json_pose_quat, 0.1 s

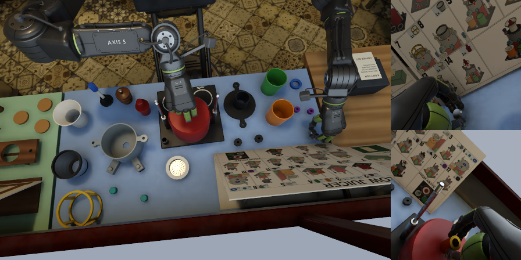R 479 -2 931, 3 1 -100, 99 13 3, 16, tips 15 30 124, 24 61 125, 6 61 125, -10 43 56, -22 42 51. L 569 437 795, 0 0 -100, -99 -13 0, 12, tips 15 -32 124, 24 -58 125, 6 -61 124, -10 -43 56, -22 -42 51. Base. Camera 722 1 1513, -29 2 -96, 13 99 -2
{"right": {"position": [0.479, -0.002, 0.931], "rotation": [0.009, 0.661, 0.750, 0.012], "gripper": 0.016, "thumb": [0.015, 0.030, 0.124], "index": [0.024, 0.061, 0.125], "middle": [0.006, 0.061, 0.125], "ring": [-0.010, 0.043, 0.056], "little": [-0.022, 0.042, 0.051]}, "left": {"position": [0.569, 0.437, 0.795], "rotation": [0.000, -0.750, 0.661, 0.000], "gripper": 0.012, "thumb": [0.015, -0.032, 0.124], "index": [0.024, -0.058, 0.125], "middle": [0.006, -0.061, 0.124], "ring": [-0.010, -0.043, 0.056], "little": [-0.022, -0.042, 0.051]}, "base": [0.000, 0.000, 0.000]}

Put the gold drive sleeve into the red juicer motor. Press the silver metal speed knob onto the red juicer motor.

{"right": {"position": [0.479, -0.001, 0.931], "rotation": [0.004, 0.658, 0.753, 0.012], "gripper": 0.003, "thumb": [0.015, 0.029, 0.124], "index": [0.024, 0.062, 0.125], "middle": [0.006, 0.062, 0.125], "ring": [-0.011, 0.043, 0.055]}, "left": {"position": [0.565, 0.430, 0.820], "gripper": 0.000, "thumb": [0.017, -0.048, 0.119], "index": [0.023, -0.050, 0.122], "middle": [0.005, -0.053, 0.121], "ring": [-0.011, -0.043, 0.055], "little": [-0.021, -0.042, 0.051]}}
